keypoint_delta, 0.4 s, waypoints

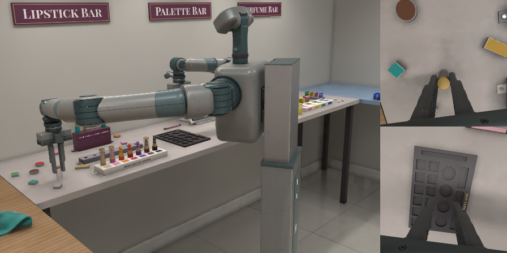R -69 483 2068, 0 100 0, 75 0 66, 36. L -561 579 1536, 0 100 0, 75 0 67, 24. Base. Camera 622, -1 26 97, 100 3 0

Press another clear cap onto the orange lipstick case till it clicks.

R500500500 L501472500481501486516501517 B500500500
